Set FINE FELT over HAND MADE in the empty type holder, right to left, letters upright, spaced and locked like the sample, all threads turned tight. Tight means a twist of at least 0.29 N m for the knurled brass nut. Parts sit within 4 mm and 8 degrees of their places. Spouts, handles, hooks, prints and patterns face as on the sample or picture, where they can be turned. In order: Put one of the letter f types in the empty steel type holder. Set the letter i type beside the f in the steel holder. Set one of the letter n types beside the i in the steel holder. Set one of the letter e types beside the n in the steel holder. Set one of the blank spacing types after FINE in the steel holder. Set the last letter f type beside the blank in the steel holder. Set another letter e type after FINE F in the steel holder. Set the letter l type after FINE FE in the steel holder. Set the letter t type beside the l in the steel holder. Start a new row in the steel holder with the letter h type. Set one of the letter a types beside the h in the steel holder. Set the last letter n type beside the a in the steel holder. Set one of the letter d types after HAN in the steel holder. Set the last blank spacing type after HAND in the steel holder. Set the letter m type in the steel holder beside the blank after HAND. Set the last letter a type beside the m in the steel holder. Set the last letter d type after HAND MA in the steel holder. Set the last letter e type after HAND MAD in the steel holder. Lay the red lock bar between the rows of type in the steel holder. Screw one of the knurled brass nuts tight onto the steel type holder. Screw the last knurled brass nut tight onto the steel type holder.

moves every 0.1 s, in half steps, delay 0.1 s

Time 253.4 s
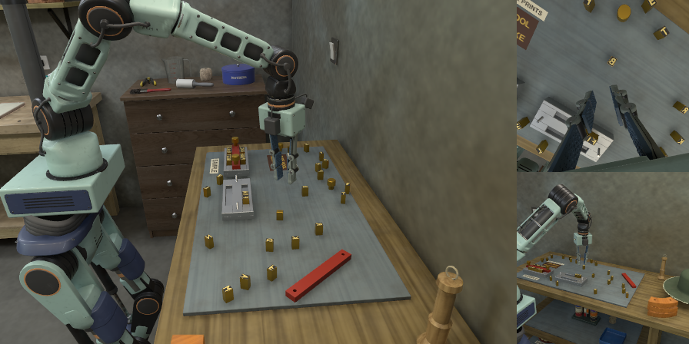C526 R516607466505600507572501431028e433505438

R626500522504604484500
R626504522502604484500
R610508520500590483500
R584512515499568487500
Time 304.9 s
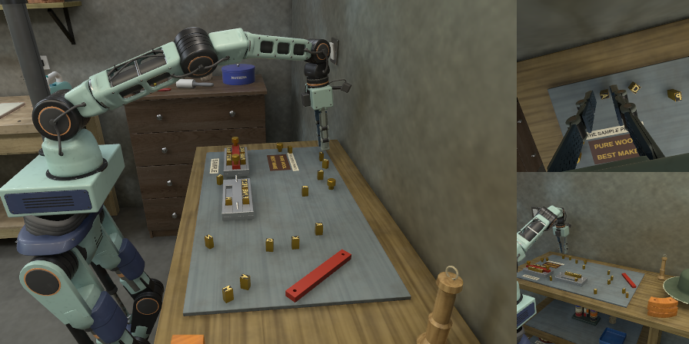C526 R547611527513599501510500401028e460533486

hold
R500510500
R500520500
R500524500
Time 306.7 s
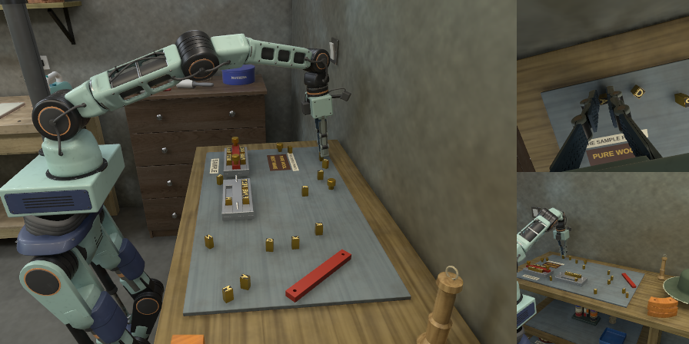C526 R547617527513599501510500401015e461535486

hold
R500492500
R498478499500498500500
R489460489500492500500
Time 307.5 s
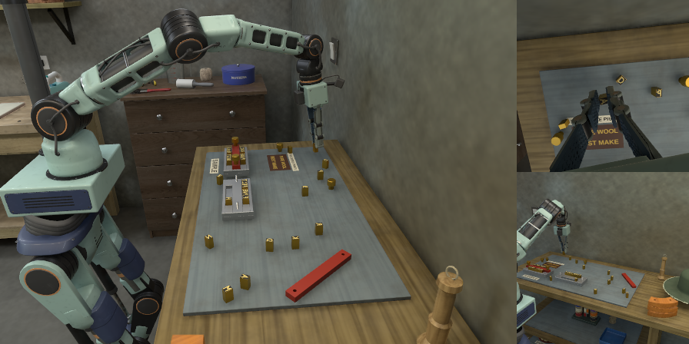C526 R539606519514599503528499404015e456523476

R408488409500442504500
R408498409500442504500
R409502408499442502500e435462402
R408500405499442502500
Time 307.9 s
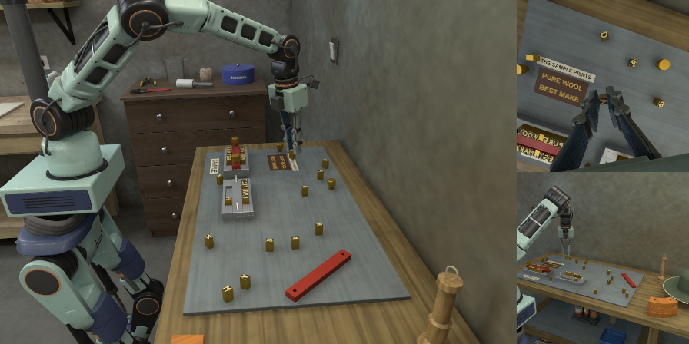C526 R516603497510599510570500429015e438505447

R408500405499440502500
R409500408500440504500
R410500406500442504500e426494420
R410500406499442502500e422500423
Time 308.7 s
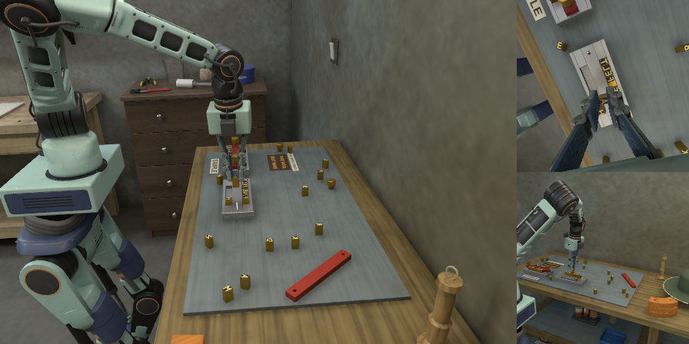C526 R478604460500599514600500502015e405501417

R485510484499488502500
R496508494
hold
hold
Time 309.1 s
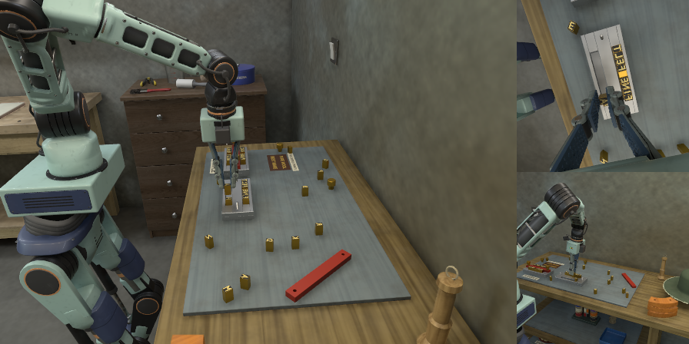C526 R476606458498599514600501507015e403502415

hold
R502512501
R502524501
R502526501
R501520498
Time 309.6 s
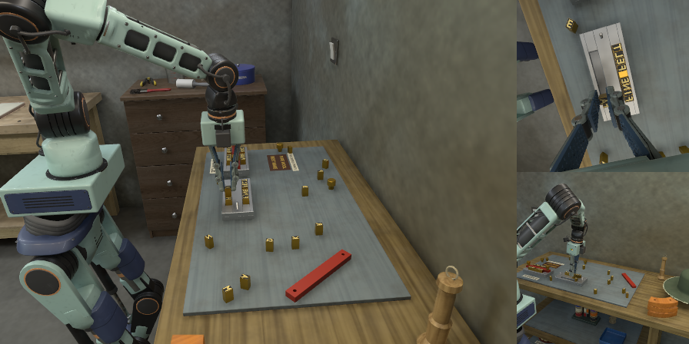C526 R477608458498599514600501507015e405503415

R499518497
R499516497
R501512498
R501508496
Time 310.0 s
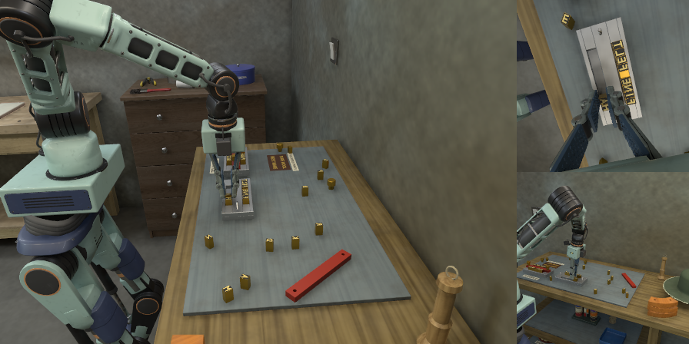C526 R477613457498599514600501507015e406504414

hold
hold
R501502498500500500513
hold
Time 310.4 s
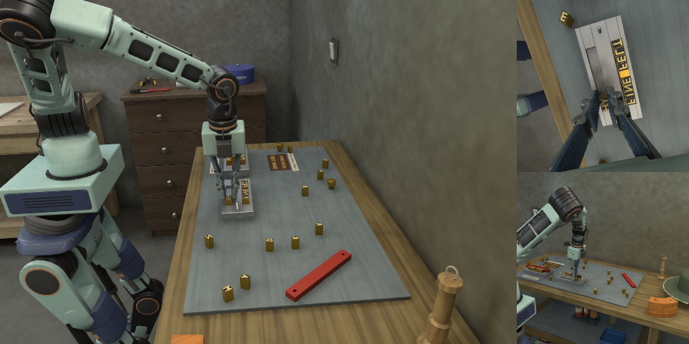C526 R477613457498599514600501507015e407505414

hold
hold
hold
hold
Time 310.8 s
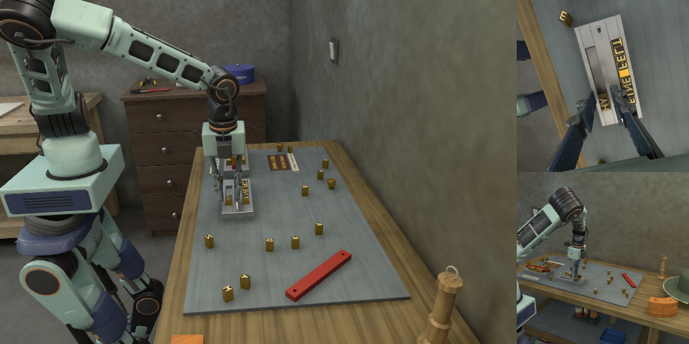C526 R477614457498599514600501507028e407505414

R500494500
R498480499
R497466486498510499500e476488502
R494456466496524499500e460476508
R491460434494542500500
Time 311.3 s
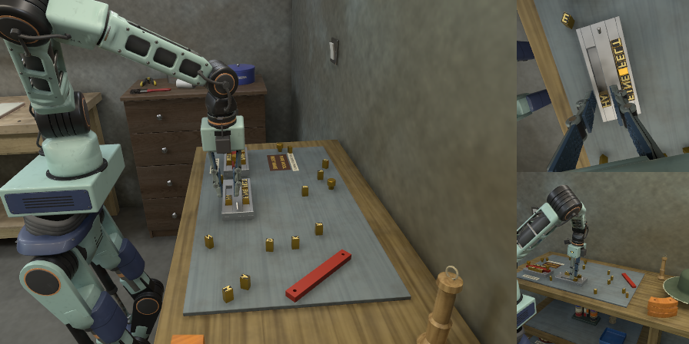C526 R476608454500599513600500502028e401501415

R485472404490564503500
R483492387490576505500
R483510382490578505500
R484522396489568506500e495494507
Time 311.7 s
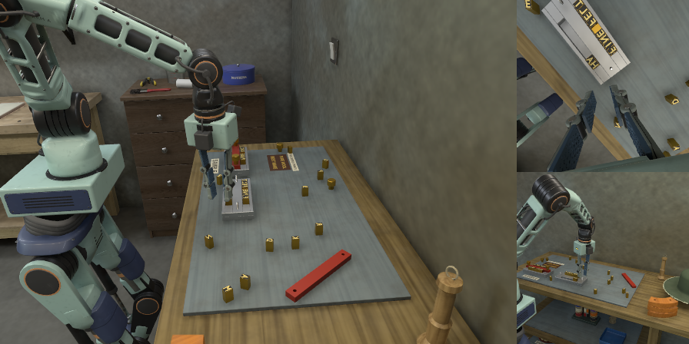C526 R473604433502600506589501454028e393494421

R488526425492550505500
R494526453494532504500
R497520480497514501500
R500512496
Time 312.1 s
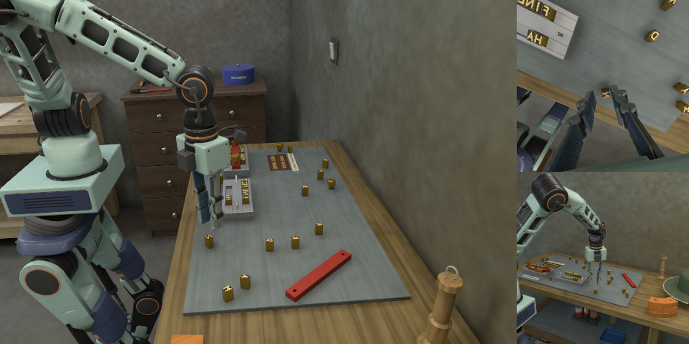C526 R470609419499600501569501428028e394495420

hold
hold
hold
R500510500500502500500
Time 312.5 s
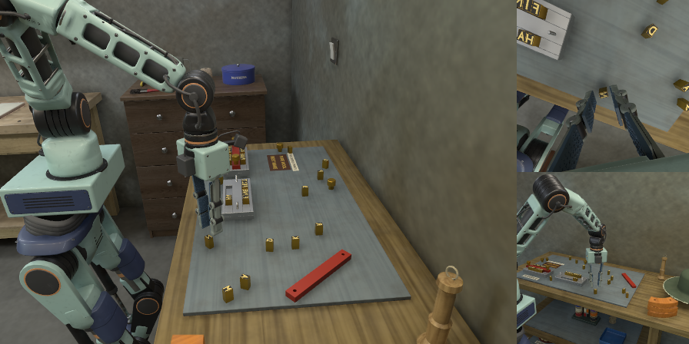C526 R470610418500600501568501427028e394496419

R499522502500506500500
R499526502
R500524500500502500500
R500518500
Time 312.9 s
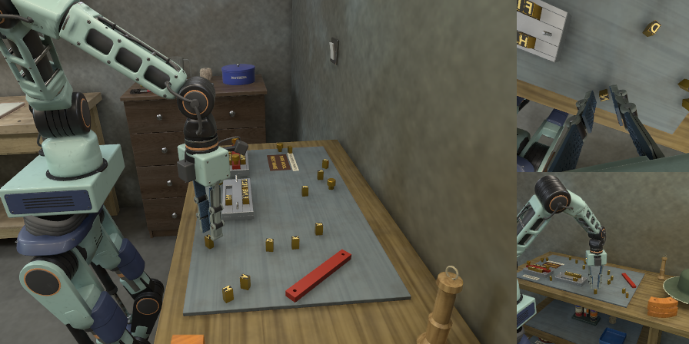C526 R470614419500600501566501425028e396497419

R500512500
hold
hold
R500500500
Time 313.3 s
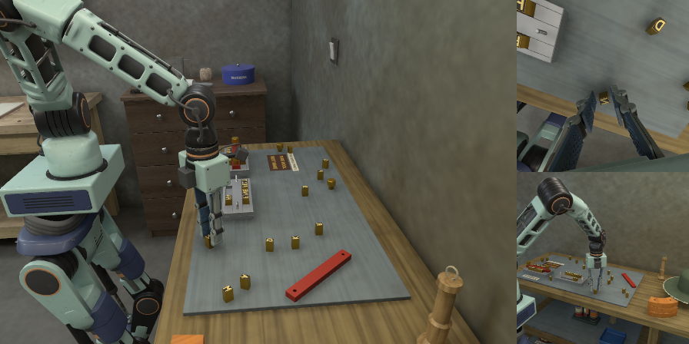C526 R470617418500600501566501424028e397498418

hold
R500500500500500500481
hold
hold
hold
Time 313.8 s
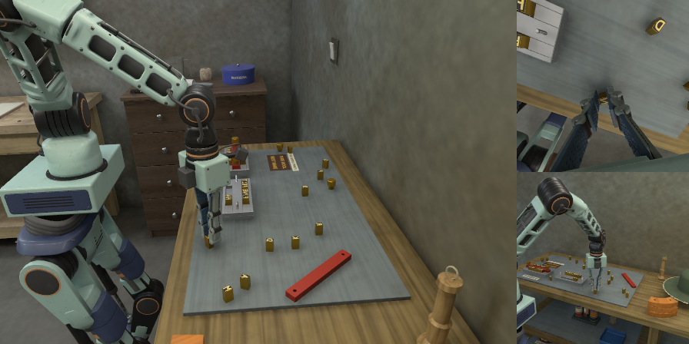C526 R470617418500600501566501424016e397498418

hold
hold
R500498500
R500486500
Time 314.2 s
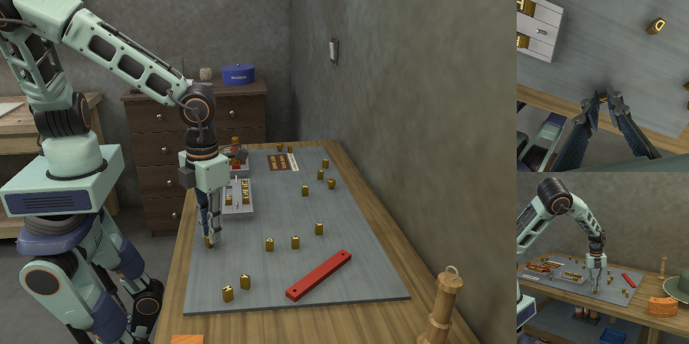C526 R470617418500600501566501424015e397498418

R500472504500498500500
R504456523500486500500
R506448545500472500500
R509452576499452502500e497486518
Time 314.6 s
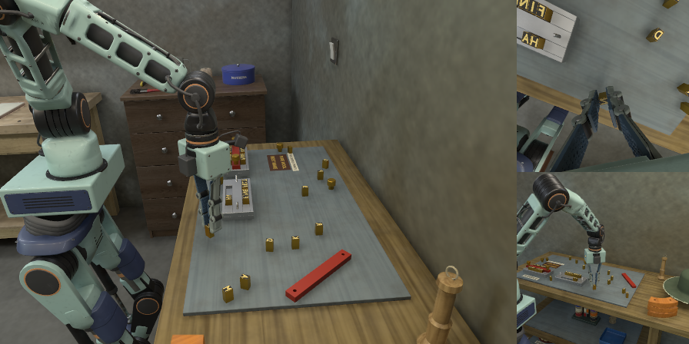C526 R470610422500600501571501430015e395495420

R513464601499436502500e511494511
R516480615500428500500e525502507
R515494617502428501500
R513502606502434501500
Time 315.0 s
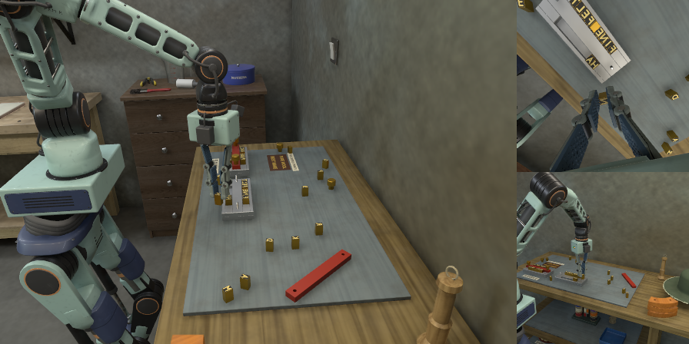C526 R474603444499600499596500471015e397493424

R511506588503444499500
R506508556503466499500
R505512527502484501500
R503512510502494501500
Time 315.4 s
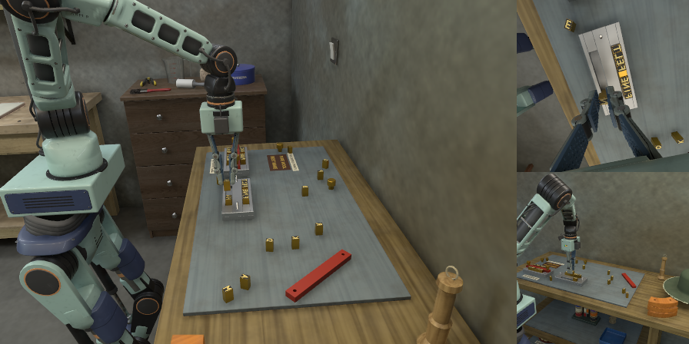C526 R476605461499600500600501507015e407496425

R502508501
hold
hold
hold
R500514500
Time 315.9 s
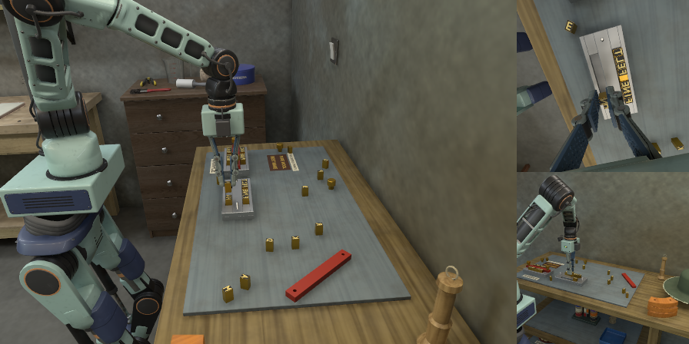C526 R476606461499600501600501507015e407497424

R500526500
R501528498
R499522497
R499518497
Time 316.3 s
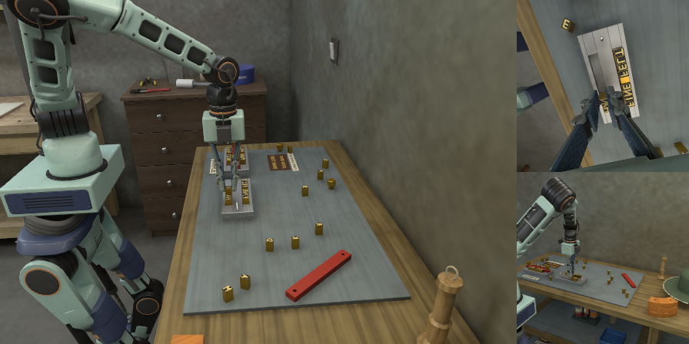C526 R476611461499600501600501507015e410498423

R501514498e505508493
R501512498e505508493
R499508497e503504497
R501504498e501500498
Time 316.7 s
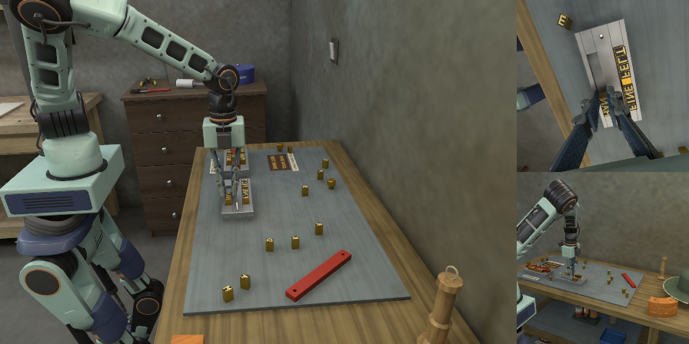C526 R476614460499600500600501507015e411500422

Re501500498
hold
hold
R501504498498500499513
hold
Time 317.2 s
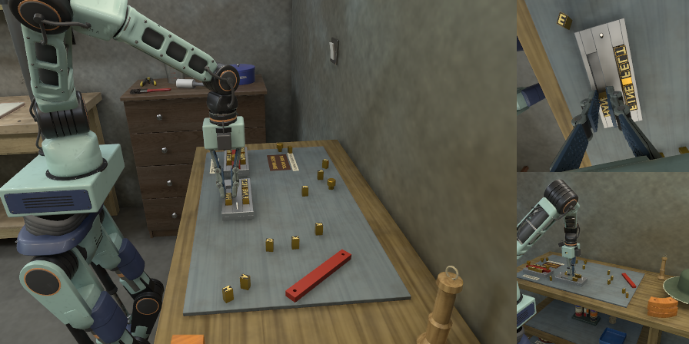C526 R476614460499600500600501508015e411500422

hold
hold
R500496500
R500488500
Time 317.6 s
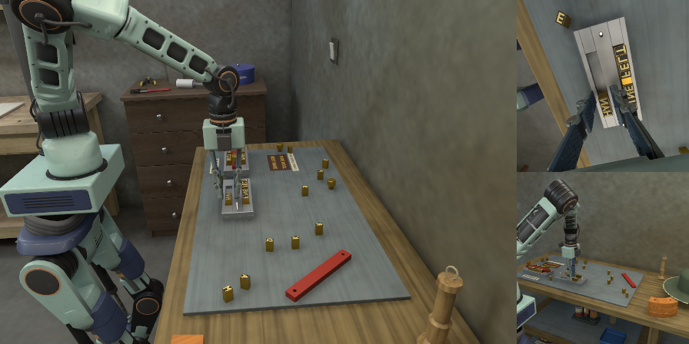C526 R476614460499600500600501508028e411500423

R500478500
R500472500
R505472504502502501500
R521484517502508501500
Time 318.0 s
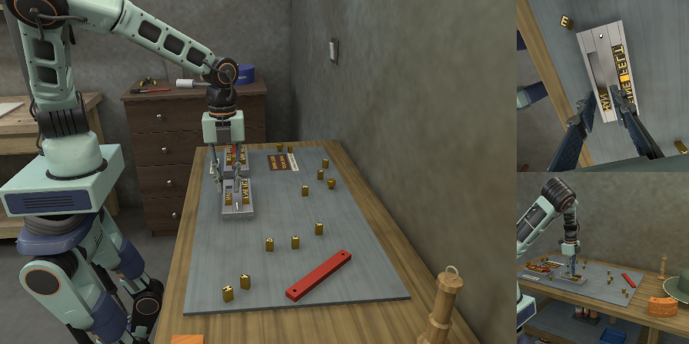C526 R477609460499600500600501507028e409498424

R543494533503516499500
R569500554504526500500e567524521
R591500571504532500500e585534530
R602502580506536500500
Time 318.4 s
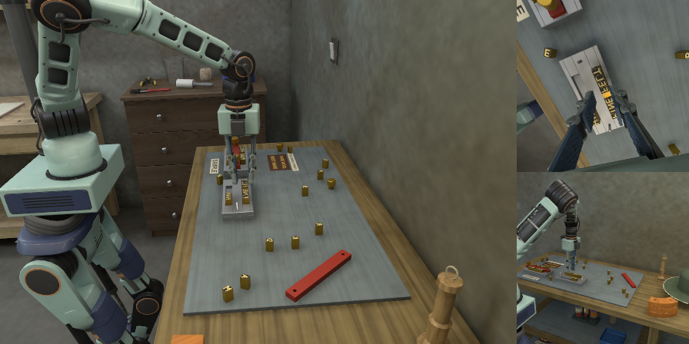C526 R491608471500600503599501489028e422502428

R602502580507538498500
R602500580506538496500
R604500580506538496500
R604500580506538496500e571548566
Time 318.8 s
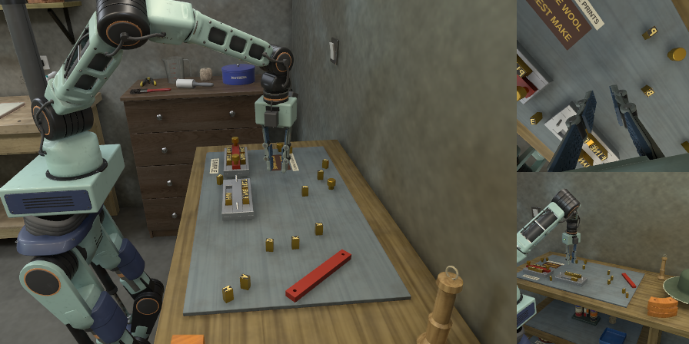C526 R514608488501600507592502461028e441511441

R604500580505538493500e568554569
R603500578505538493500
R600502574505536493500
R580506560504528495500
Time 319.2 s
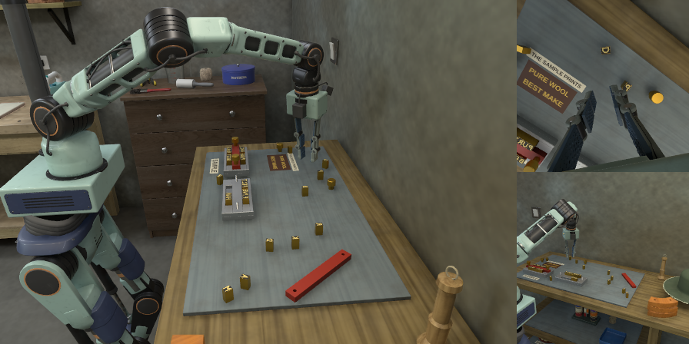C526 R537609505506599509577502437028e456524459

R556510543502520494500
R531508520502512494500
R513506505
hold
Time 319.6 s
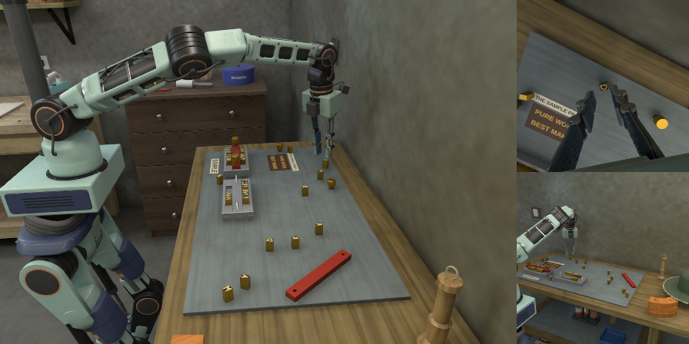C526 R544611511508599510571501429028e460530467

hold
hold
R501510498
R501520498500502500500
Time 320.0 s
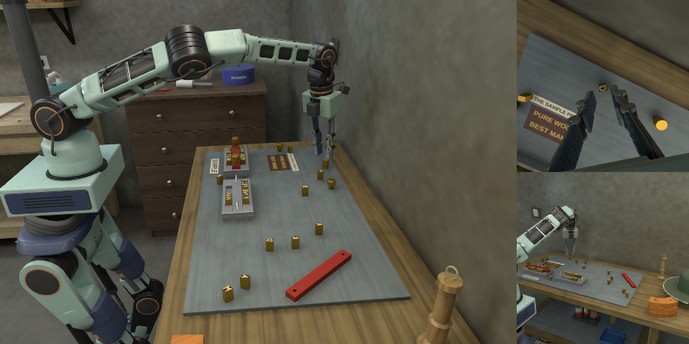C526 R545611511509599510571501429028e460530466

R500526500
R500524500
R500518500
R500512500
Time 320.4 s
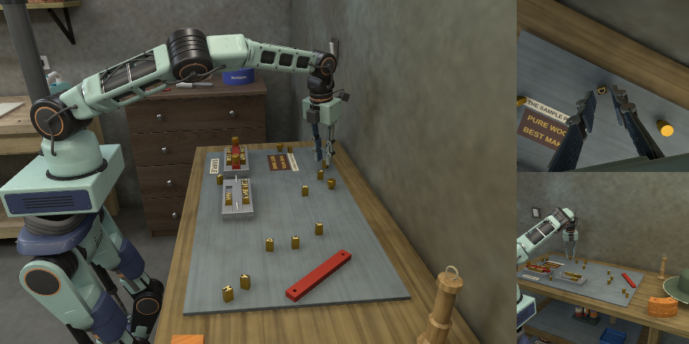C526 R545616511509599510570501429028e460532466

hold
hold
hold
R500500500500500500481
hold
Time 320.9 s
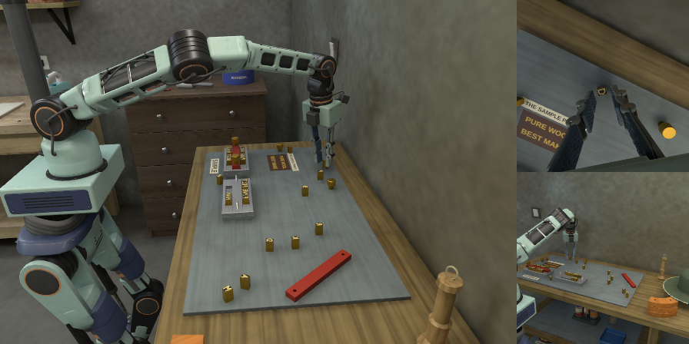C526 R545617511509599510570501429028e461533466

hold
hold
hold
hold
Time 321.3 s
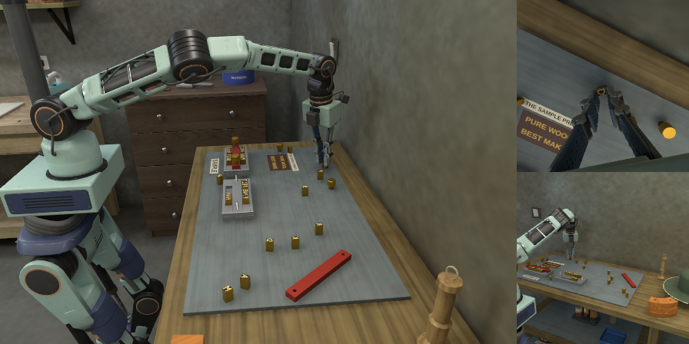C526 R545617511509599510570501429015e461533466

R501492498500502500500
R499478497
R488460491500512500500
R469448480500530500500
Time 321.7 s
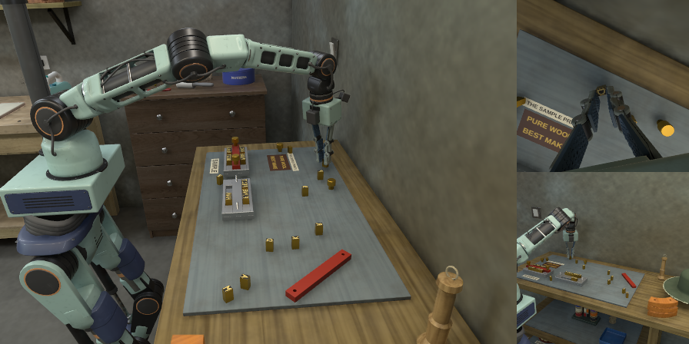C526 R544614510509599510569501427015e459529465

R445448460500552500500e452416458
R419458443499576502500e430400454
R400472430499594502500e414394467
R394488425499600502500e411402485
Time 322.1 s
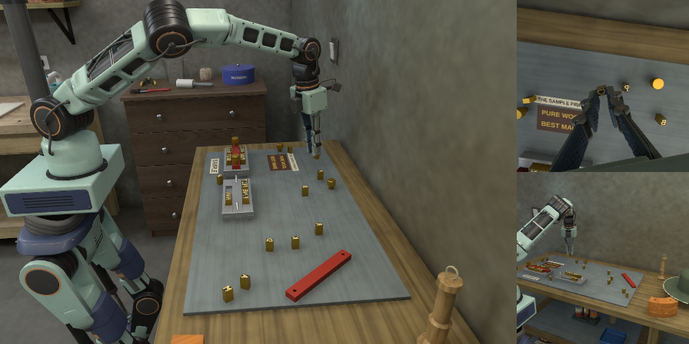C526 R533605503513599505537500407015e449514459

R394498425501602503500
R396500426501602503500
R394500425500604504500
R395500428499602504500
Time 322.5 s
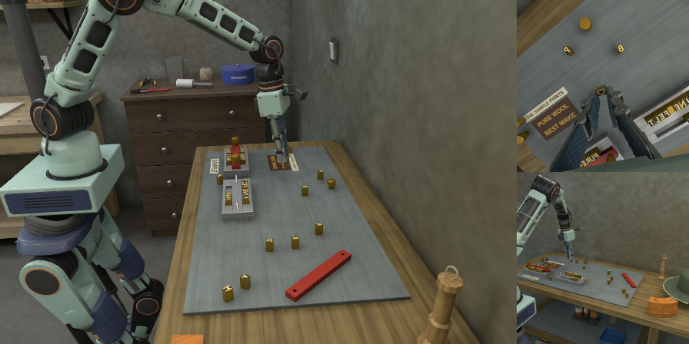C526 R509603487513599495462500408015e429493458

R397502429499600502500
R399502429499598502500e433466513
R410504438499586502500
R432510453499564502500
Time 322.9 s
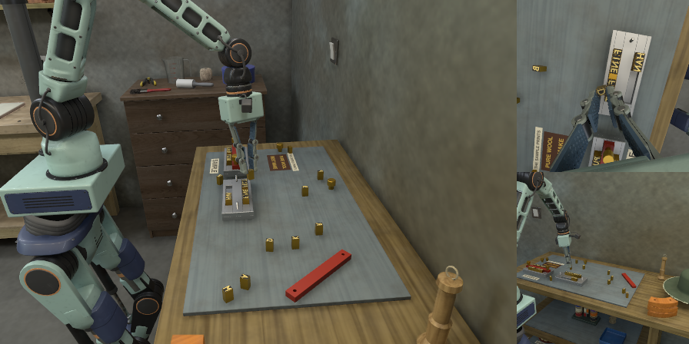C526 R483604469504599487405500468015e409482464

R461512474499540502500
R485510490499518502500
R497506497499504502500
hold
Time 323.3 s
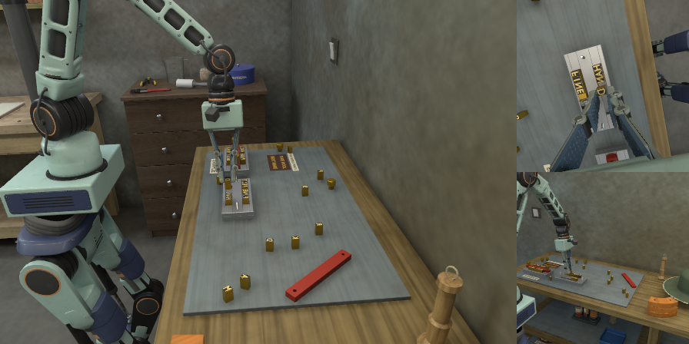C526 R476606464500599486400499493015e407481464

hold
hold
R502512501
R503526499498500499500
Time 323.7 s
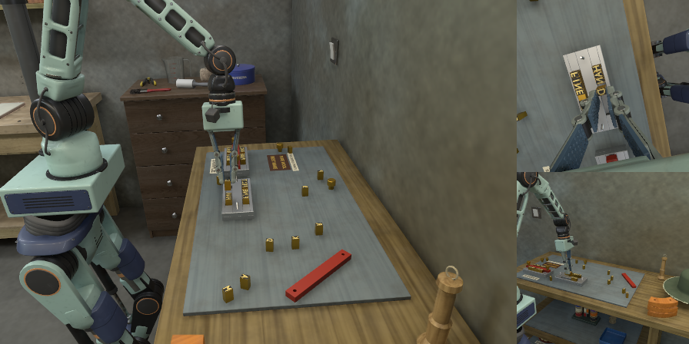C526 R476606464500599486400499493015e408481464

R501528498
R499522497
R499516497
R501516498
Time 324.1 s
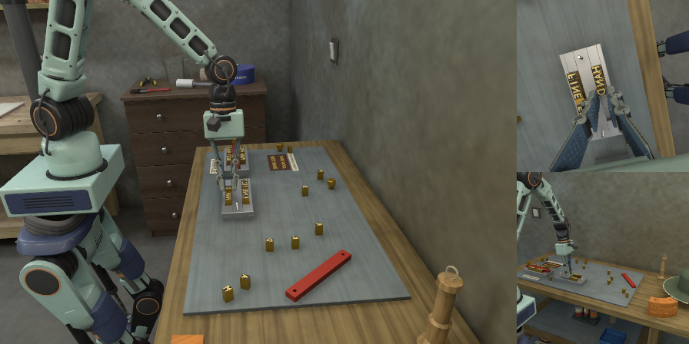C526 R476612464500599485400499493015e411483463

R501512498
R501508498
hold
hold
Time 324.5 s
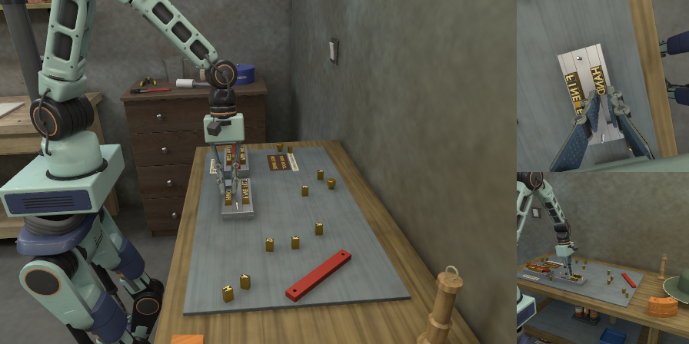C526 R476614464500599485400499493015e413484463

R501504498500500500513
hold
hold
hold
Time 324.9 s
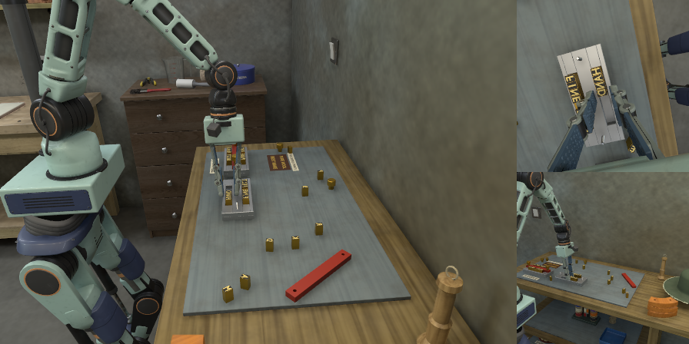C526 R476614463500599485400499493028e413484463

R500490500
R500478500
R502464505500498500500
R506454513500492500500
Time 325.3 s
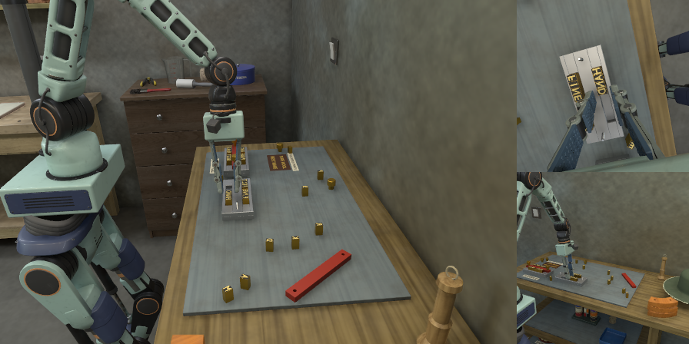C526 R476610464501599485400499492028e410482464

R519458535502478501500
R537474566504458501500
R552488593505442504500e540516496
R561496609505432504500e558526494
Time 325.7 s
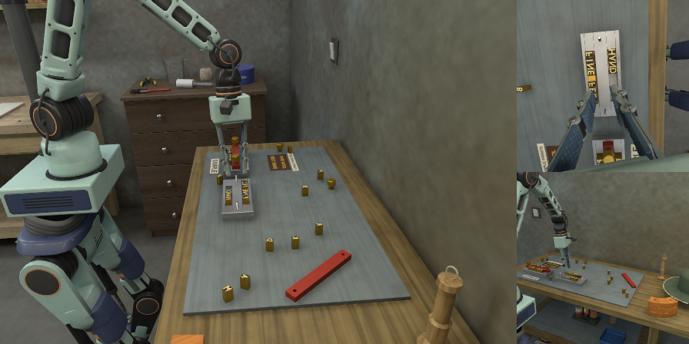C526 R484603477503599488407499463028e412483465

R565500615506428502500e566534500
R565502617506426502500e571540504
R563502616505428504500e578548508
R565500617505428504500
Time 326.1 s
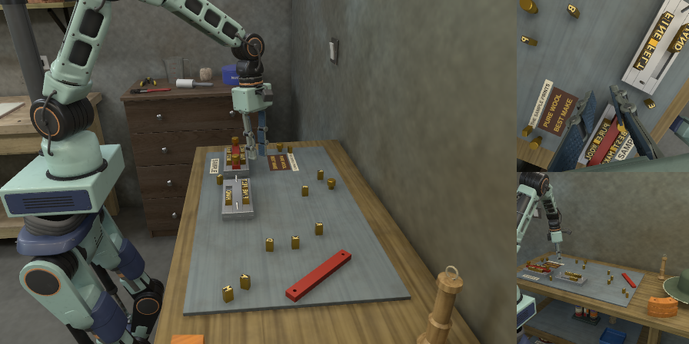C526 R499603502505600494441498419028e429492465

R565500617505428504500
R565502617505426504500
R564508614502426505500
R562516612500428504500
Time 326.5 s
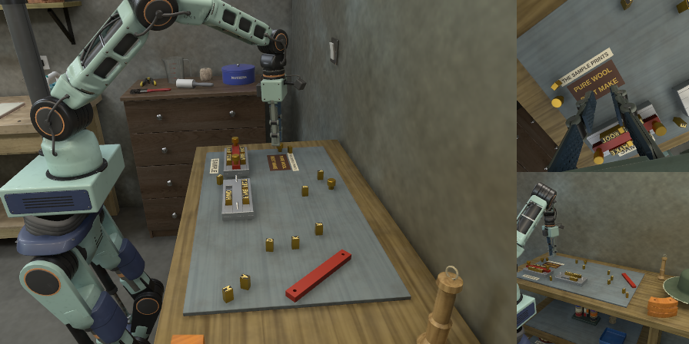C526 R511604524502600499486499401028e443504471

R556526600501436503500
R542532576502452501500
R526528544500472500500
R514520520501488498500
